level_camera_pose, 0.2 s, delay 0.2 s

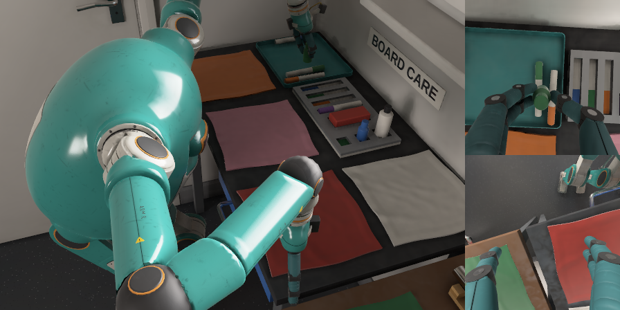R 100 752 505, -1 100 0, -6 0 100, 126, tips 0 -75 146, 12 74 147, -12 74 147. L 230 729 1266, 29 95 9, 30 0 -95, 19, tips 0 19 146, 12 -16 147, -12 -18 147. Base. Camera 1622, -1 68 73, 100 1 0
R525688376499600500494500600126t500500500i500500500m500500500 L557682566529595509530500405019t500500500i500500500m500500500 B500500500

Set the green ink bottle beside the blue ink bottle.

L558682548529595509530500405004t500491497i500505498m500508497
